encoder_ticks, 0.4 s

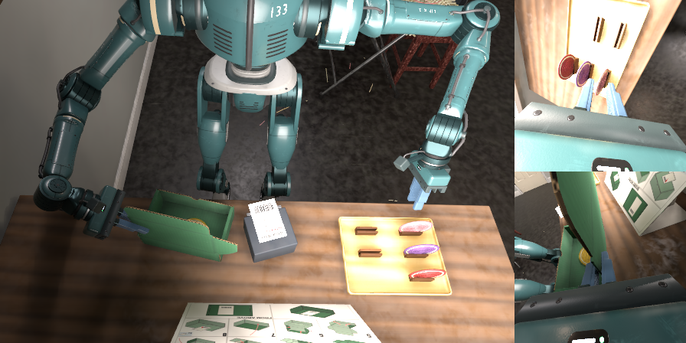R joints 38 44 -32 75 104 -80 -75, 520 -226 147, 8 81 -59, 99 -10 -1, 7. L joints 46 93 -61 116 73 -57 -57, 411 449 163, 38 4 -92, -92 -7 -39, 24. Torso joints 428. Base. Camera 814 25 939, -51 2 -86, -5 100 5
2485,2547,1689,2906,3235,1139,1196,7,2577,3107,1352,3363,2874,1405,1403,24,428,0,0,2048

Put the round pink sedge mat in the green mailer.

2485,2547,1689,2907,3236,1139,1196,0,2565,3143,1345,3295,2947,1452,1293,24,428,0,0,2048
